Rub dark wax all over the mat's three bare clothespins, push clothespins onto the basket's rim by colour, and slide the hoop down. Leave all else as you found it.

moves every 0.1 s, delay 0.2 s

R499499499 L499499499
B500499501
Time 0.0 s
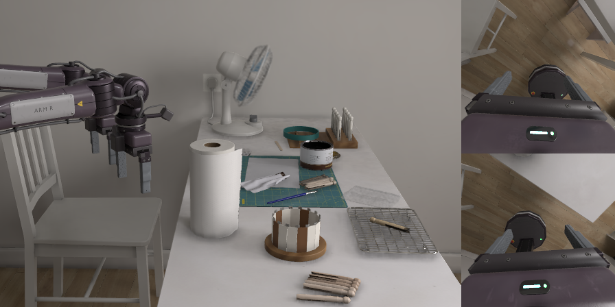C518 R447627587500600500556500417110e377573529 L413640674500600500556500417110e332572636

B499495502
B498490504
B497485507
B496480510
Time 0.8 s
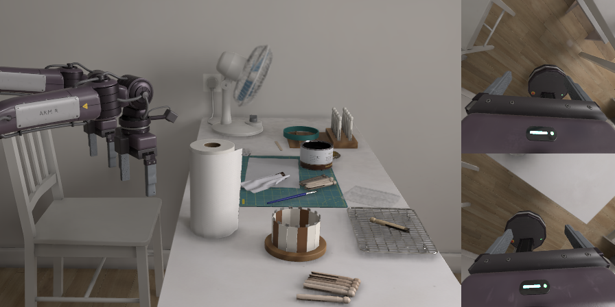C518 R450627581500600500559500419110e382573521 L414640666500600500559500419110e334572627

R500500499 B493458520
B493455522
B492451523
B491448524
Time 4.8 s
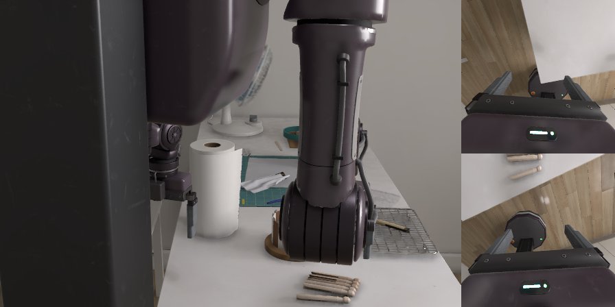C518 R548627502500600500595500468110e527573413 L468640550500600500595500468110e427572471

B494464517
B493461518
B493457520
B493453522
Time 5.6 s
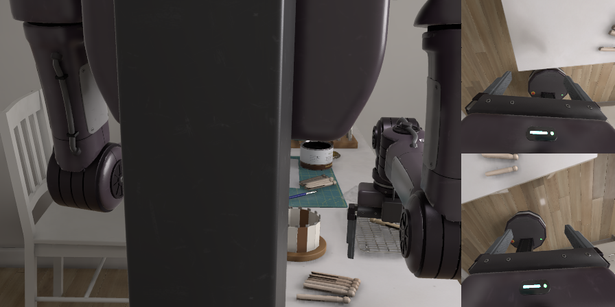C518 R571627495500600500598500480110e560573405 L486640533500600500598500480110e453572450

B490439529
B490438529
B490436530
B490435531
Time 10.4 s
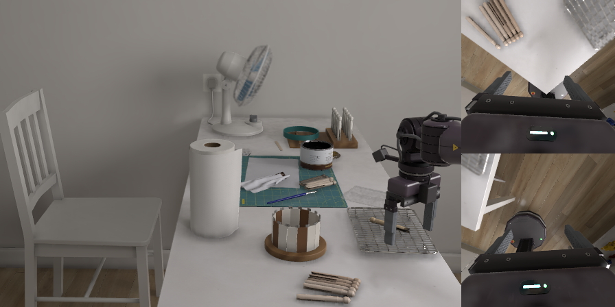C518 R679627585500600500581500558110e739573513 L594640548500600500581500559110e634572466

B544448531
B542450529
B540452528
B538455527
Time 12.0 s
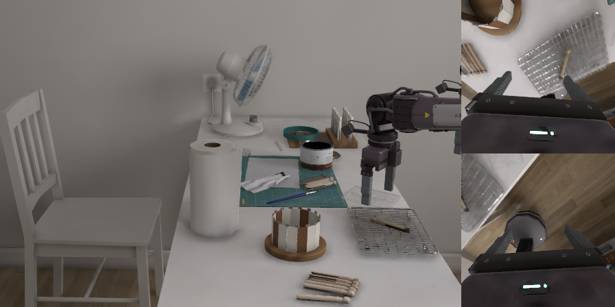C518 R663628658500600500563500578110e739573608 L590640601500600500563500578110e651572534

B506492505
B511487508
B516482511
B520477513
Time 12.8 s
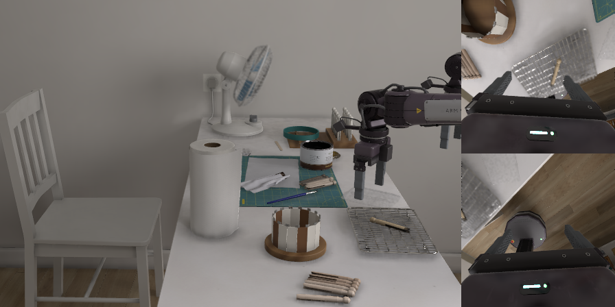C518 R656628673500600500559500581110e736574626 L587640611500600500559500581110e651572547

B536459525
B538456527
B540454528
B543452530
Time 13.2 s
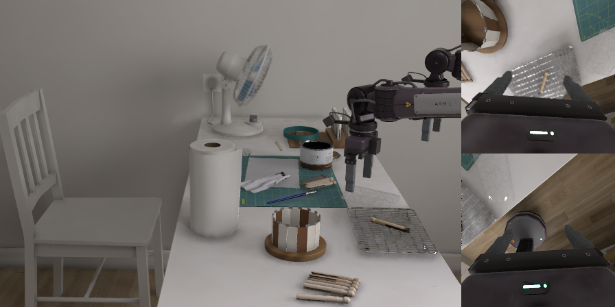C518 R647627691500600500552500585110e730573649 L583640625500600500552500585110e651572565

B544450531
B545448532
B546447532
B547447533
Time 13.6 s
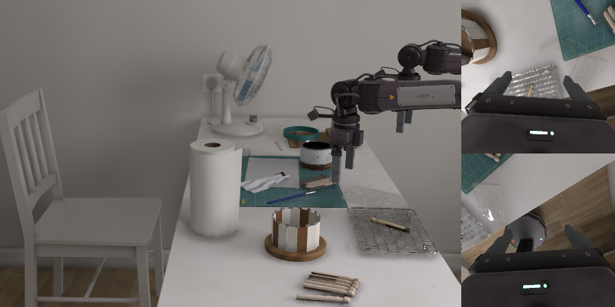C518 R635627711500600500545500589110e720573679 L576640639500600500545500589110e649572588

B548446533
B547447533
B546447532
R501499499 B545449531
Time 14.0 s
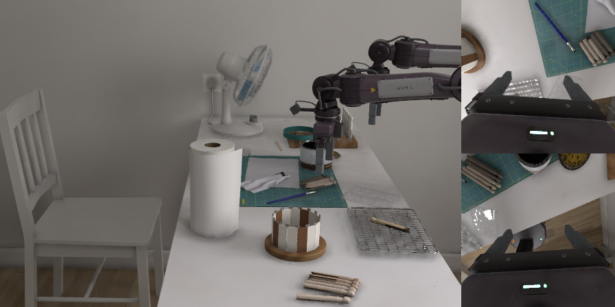C518 R616627737500600500535500594110e706573711 L566640659500600500535500594110e644572613

B544450531
B542452530
B540454528
B537457526
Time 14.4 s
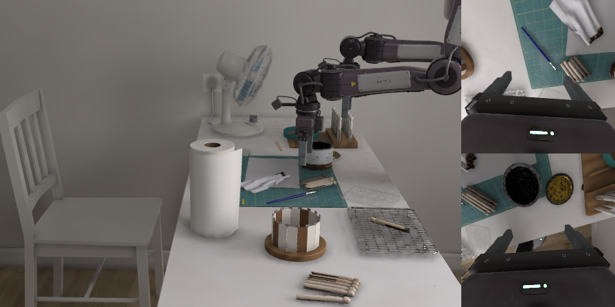C518 R597627758500600500525500597110e689573741 L555640675500600500525500597110e638572637

B535460524
B532463523
B529467521
B525471518
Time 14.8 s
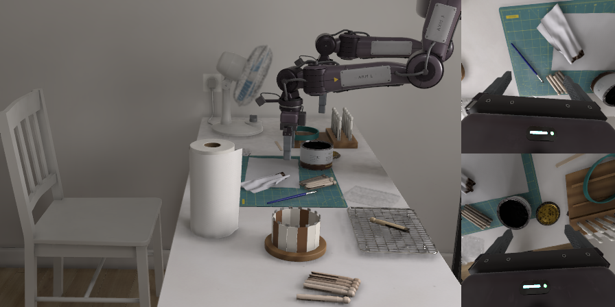C518 R580628773500600500517500598110e673573764 L544640687500600500517500598110e630572656

B522475515
B518479513
B514483510
B509488507
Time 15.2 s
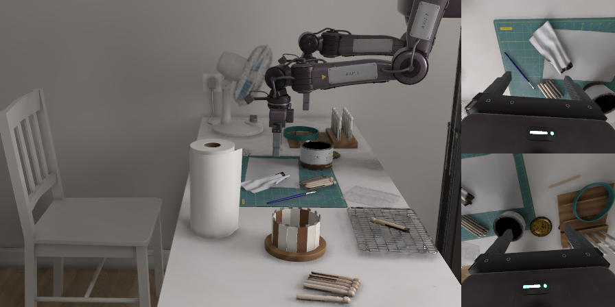C518 R568628782500600500512500599110e660573779 L537640695500600500512500599110e624572669

B505493504
hold
hold
hold
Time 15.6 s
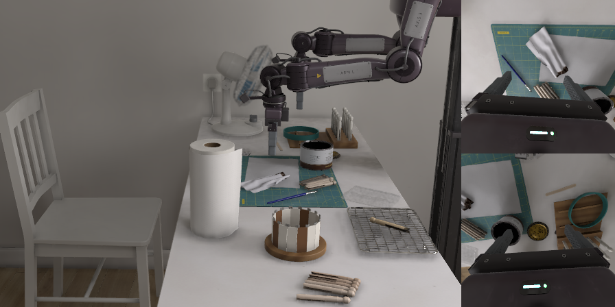C518 R564628786500600500510500599110e655573786 L535640698500600500510500599110e621573675

hold
hold
hold
hold
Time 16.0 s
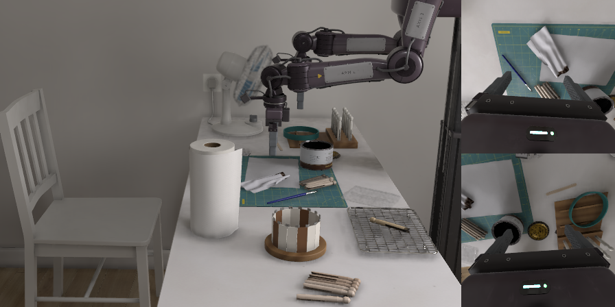C518 R564627785500600500510500599110e655573785 L535640697500600500510500599110e621572674

hold
hold
hold
L499497500500500501500
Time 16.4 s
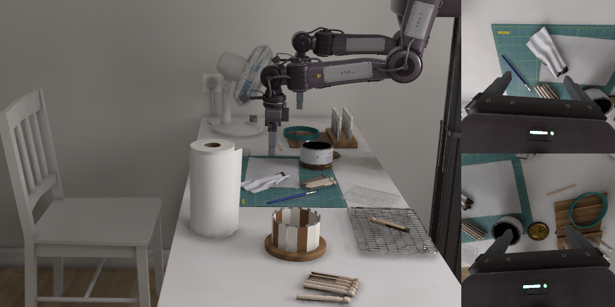C518 R564627785500600500510500599110e655573785 L535640697500600500510500599110e621572675

L494493501499501503500
L488487503498502505500
L483481505498503507500
L479475507497504510500
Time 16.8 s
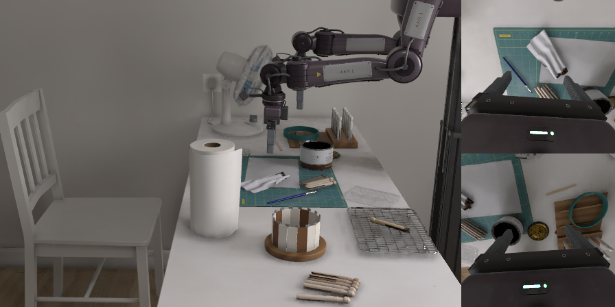C518 R564627785500600500510500599110e655573785 L533638697497600499511501599110e621572674

L477469510497505512500
L477464513497506513500e484495485
L478460518496507515500
L480458522496509516500
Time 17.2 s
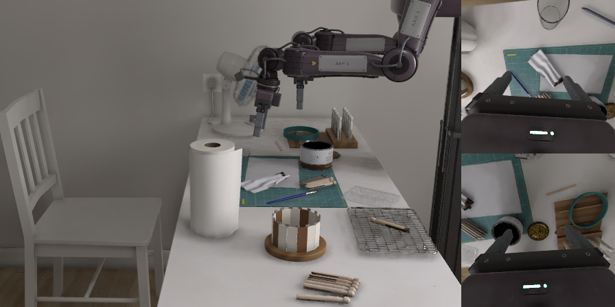C518 R564627785500600500510500599110e655573786 L523626702481598495517508598110e617572670

L486458526497510516500e481491481
L494459529498512516500e480489478
L503462531498513515500e481487477
L513467532498514514500e482485476
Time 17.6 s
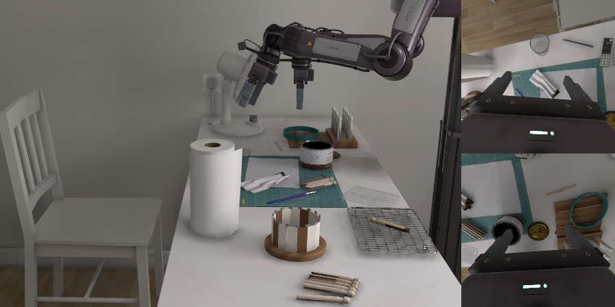C518 R564627785500600500510500599110e655574785 L515610710460592494526518595110e610568661

L522474531498516512500e482482475
L531481529498518510500e482480475
L537487526497521508500e482477475
L542492524496527506500e481474476
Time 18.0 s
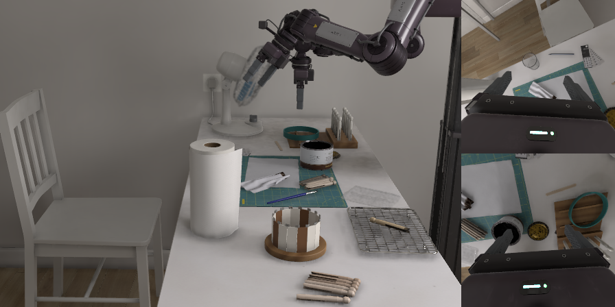C518 R564627785500600500510500599110e655573785 L522595726439579504544529585110e601561650

L545494522493533504500e478470478
L545497516489538503500e477467482
L542499509486540502500e478465484
L539501501484540501500e480465487
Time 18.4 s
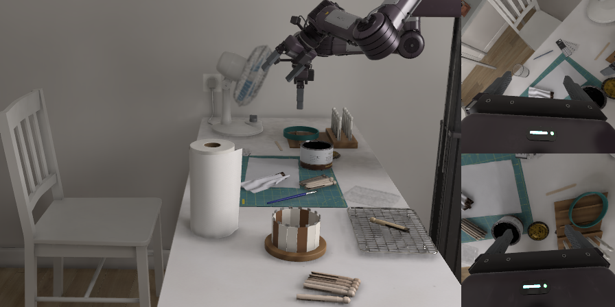C518 R564627785500600500510500599110e655573785 L541591736439575524573541555110e592549638

L536503492483538501500e482464489
L534505483482536500500e484465490
L533505476482534498500e488466491
L531505469482531497500e491467491
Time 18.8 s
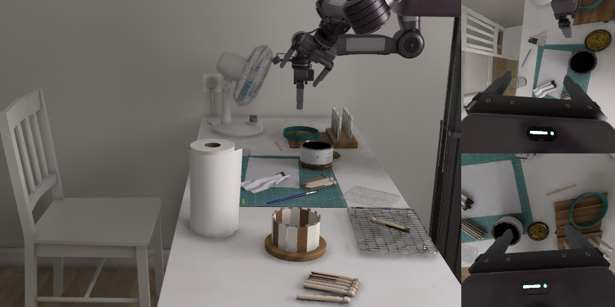C518 R564628785500600500510500599110e655573786 L557593734456582536587549495110e584533632

L528505464482528496500e493468491
L526504461483525494500e496470492
L524502460484521494500e497471493
L522500461486518494500e500475494
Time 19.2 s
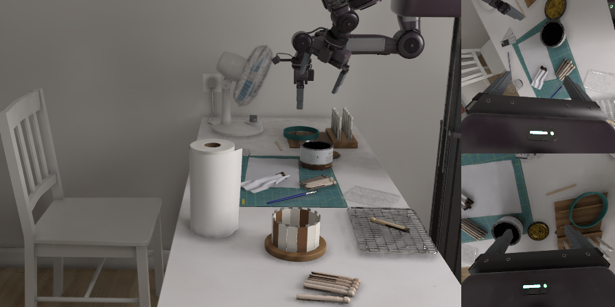C518 R564627785500600500510500599110e655574785 L569595722473592530578539450110e580519627

L519498463487516493500e501479494
L517497466488514494500e501482495
L515496470490511495500e502485496
L513496476492508495500e501487496
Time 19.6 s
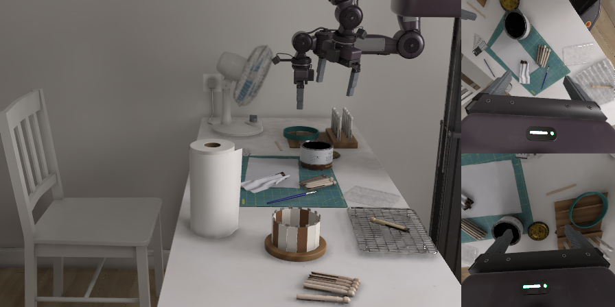C518 R564627785500600500510500599110e655574785 L580596702491599513561516422110e580508623

L511496481494506495500e502490497
L508497486495505497500e500492500
L505498491496503498500
L503499497
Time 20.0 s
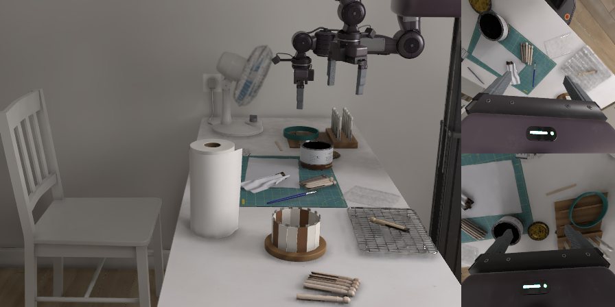C518 R564627785500600500510500599110e655574786 L585594691499600502552503415110e582502621

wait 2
L501499500
hold
R500499500
R495498496500499502500
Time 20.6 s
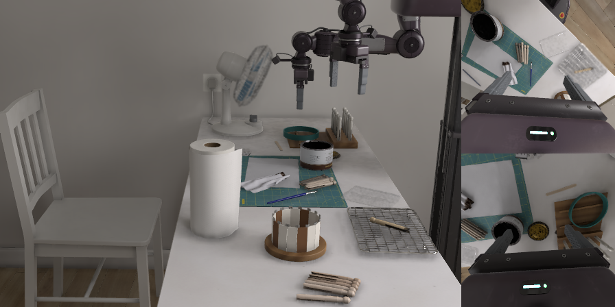C518 R564627785500600500510500599110e655573786 L586594690500600500550500414110e582501621

R486496489500498504500
R477493480499496507500
R467489471499494510500
R459484461499493513500
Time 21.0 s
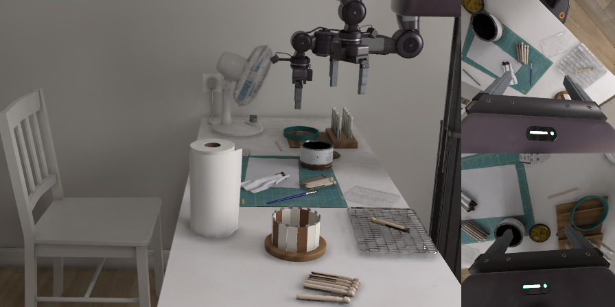C518 R561627783497600500509500600110e653573786 L586594689500600500550500414110e582501621

R454478451497491516500
R452473440495489518500e470499498
R454467429494487520500e465497501
R459462420493485520500e463494499
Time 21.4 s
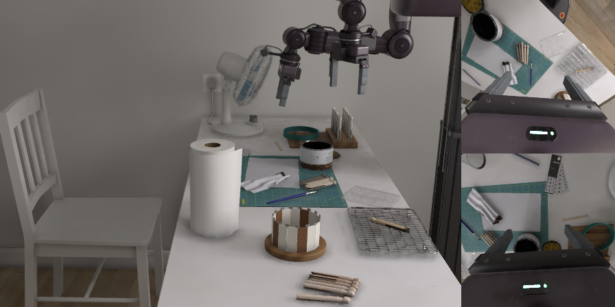C518 R543620766479598496497503600110e644574785 L586594689500600500550500414110e582501621

R467459413491482519500e460491497
R478459407490480518500e458488497
R492461406490478516500e458485497
R507466410490477512500e458482497
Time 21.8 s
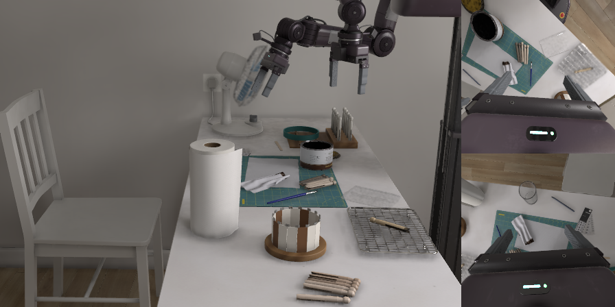C518 R525607736456588483477508597110e627571785 L586594689500600500550500414110e582501621

R520474418491476507500e457478496
R528483430493477503500e458474495
R534493446497478498500e459470495
R536503463501480495500e461467494
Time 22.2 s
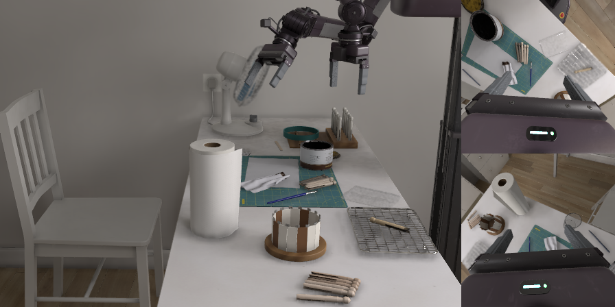C518 R523591695450574455445512582110e608563784 L586594689500600500550500414110e582501621

R535511480505483492500e464465494
R531518498509486490500e467463493
R524521514513490488500e471462493
R516521528516495488500e475462492
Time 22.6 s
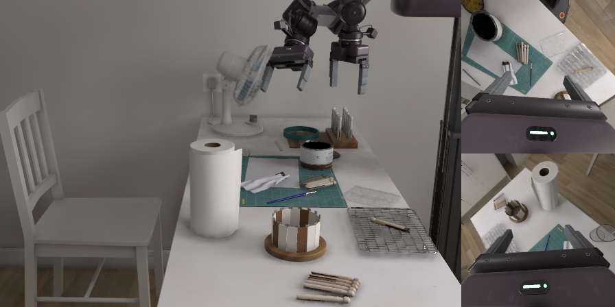C518 R539591673472576441421516559110e592549783 L586594689500600500550500414110e582501621

R508518538518499489500e479463492
R501514545519502490500e482464492
R496509549519505491500e485466493
R493503549518507493500e488468492
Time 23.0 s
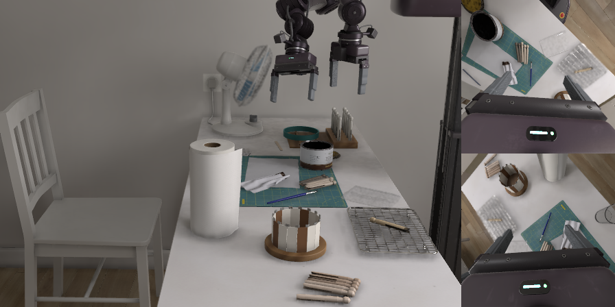C518 R546601683490591459419517556110e581534781 L586594689500600500550500414110e582501621

R492498545516509495500e492473494
R492495540514509497500e494478494
R492494534512508498500e496482494
R494494527509506498500e497486493
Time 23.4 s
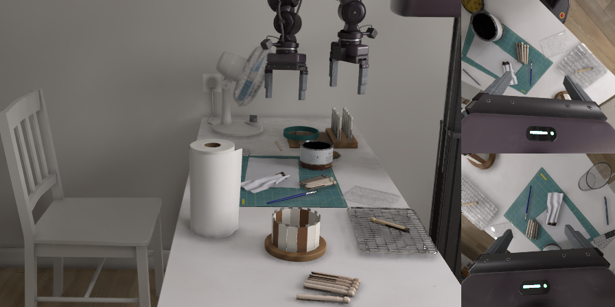C518 R543603702498598482426510566110e575520779 L586594689500600500550500414110e582501621

R496495518506505499500e499491495
R499497510e499495497
hold
R501499501500500500500
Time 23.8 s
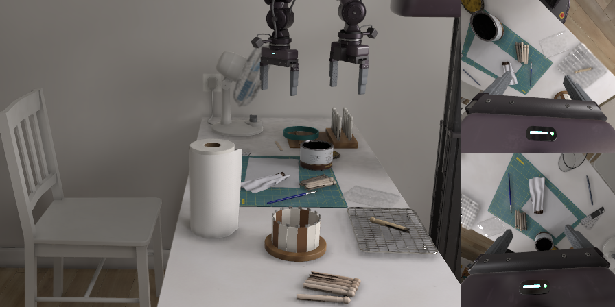C518 R539601716500600499435500576110e574514778 L586594689500600500550500414110e582501621

hold
hold
hold
hold
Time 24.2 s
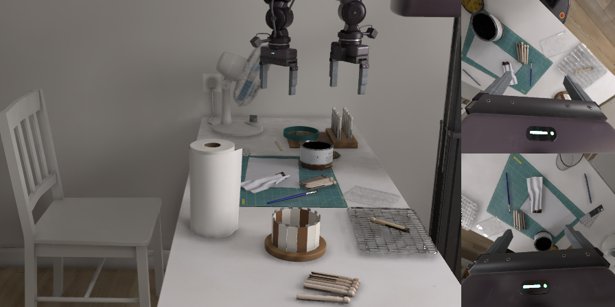C518 R539601717500600500435500576110e574513778 L586594689500600500550500414110e582501621

R503499502
hold
R503499502
hold
hold
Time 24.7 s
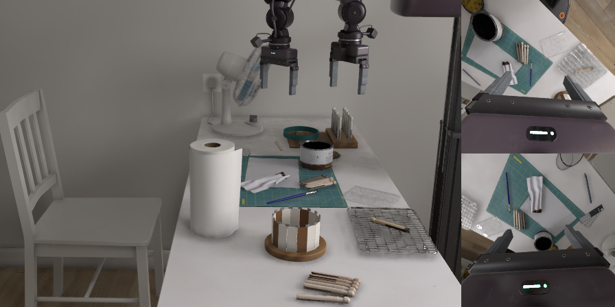C518 R539601717500600500435500576110e574513779 L586594689500600500550500414110e582501621

hold
R501501501 L501501501
R501505501e500506497 L501506501e500506500
R502511501e500512497 L502511501e500512500
R502516501e500517497 L501516501e501516499
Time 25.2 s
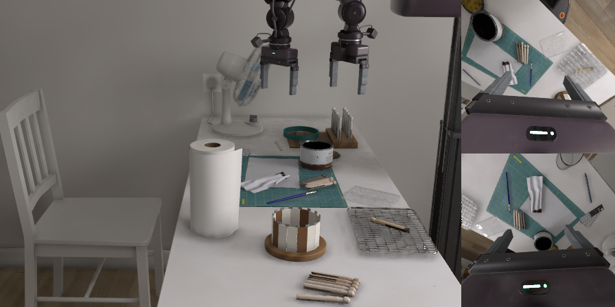C518 R539601717500600500435500576110e574513779 L586594689500600500550500414110e582501621

R501520501e501520497 L501521501e500519500
R501522501e501521496 L501523501e500521500
R501518501e500518497 L501518501e500518500
R502518502e500519498 L502518501e500518500
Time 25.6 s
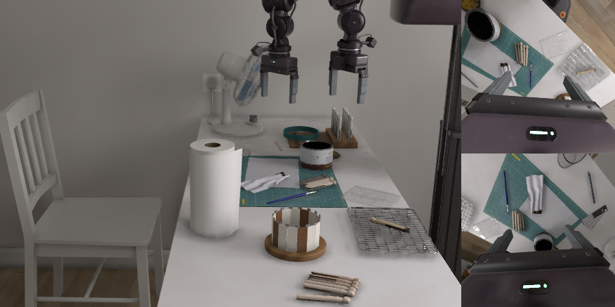C518 R539608717500600500435500576110e574521779 L586602689500600500550500414110e582508621

R502516502e500518498 L502516501e501517499
R501515501e500516497 L501515502e501516499
R501515501e500516497 L501515501e500516500
R502516501e500517497 L501516501e500517500
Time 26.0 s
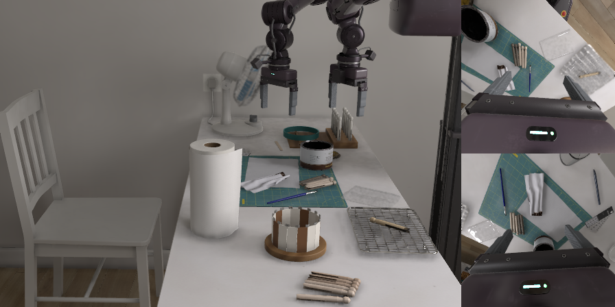C518 R539617717500600500435500576110e574529779 L586610689500600500550500414110e582516621

R502515501e500516497 L501515501e501516499
R501514501e500515497 L501514501e500514499
R501515501e500516497 L501515501e500515500
R502514501e500516498 L502514501e500516499
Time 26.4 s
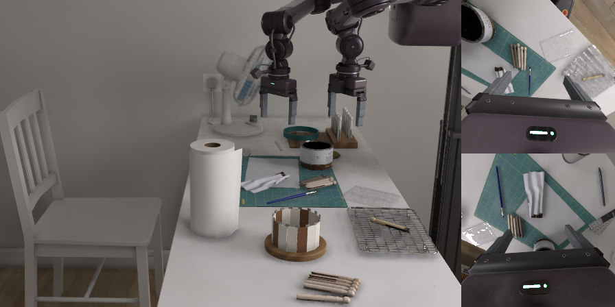C518 R539624717500600500435500576110e574536778 L586618689500600500550500414110e582523621

R502514501e500516498 L502515501e501516499
R501514501e500515498 L501514501e500515499
R501516501e500517497 L501516501e500516500
R501516501e500517497 L501516501e500516500
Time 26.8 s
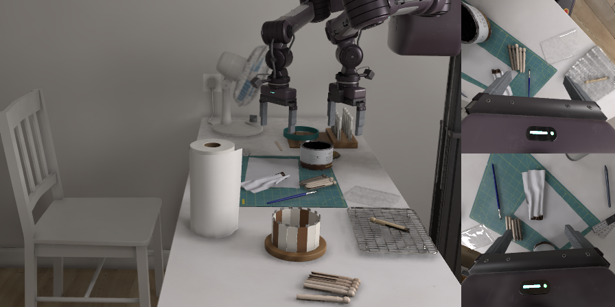C518 R539630717500600500435500576110e574543779 L586623689500600500550500414110e582530621

R502516501e500517498 L501516501e501517499
R502515501e500517498 L501515501e501517499
R501515501e500516498 L501516501e500516499
R501516501e500517497 L501516501e500516500
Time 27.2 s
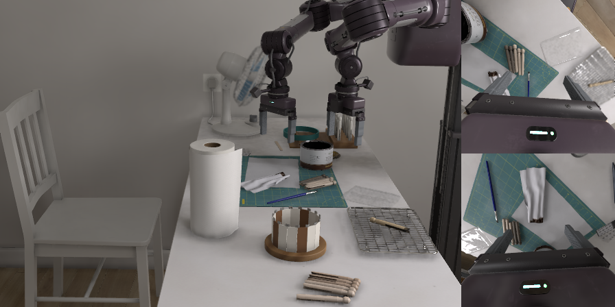C518 R539639717500600500435500576110e574550778 L586632689500600500550500414110e582538621

R501516501e500517497 L501516501e500516499
R501513501e500515498 L501513501e500516500
R501508501e499512499 L501508501e501512499
hold
